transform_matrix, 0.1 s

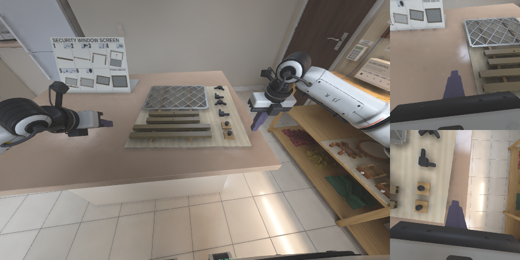R 522 -290 936, 17 -1 -98, -6 -100 0, 0. L 571 308 959, 70 -7 -71, -2 -100 8, 0. Base. Head -5 45. Camera 151 -7 1315, 70 -6 -71, -9 -100 0
right matrix: 0.983 -0.065 0.173 0.522 -0.065 -0.998 -0.007 -0.290 0.173 -0.005 -0.985 0.936; gripper: 0.000
left matrix: 0.716 -0.020 0.697 0.571 0.040 -0.997 -0.069 0.308 0.697 0.078 -0.713 0.959; gripper: 0.000
base: 0.000 0.000 0.000
head: -0.087 0.786

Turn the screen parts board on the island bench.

right matrix: 0.983 -0.065 0.173 0.522 -0.065 -0.998 -0.005 -0.290 0.173 -0.006 -0.985 0.937
left matrix: 0.709 -0.046 0.704 0.580 -0.002 -0.998 -0.064 0.290 0.705 0.044 -0.708 0.964
head: -0.084 0.786
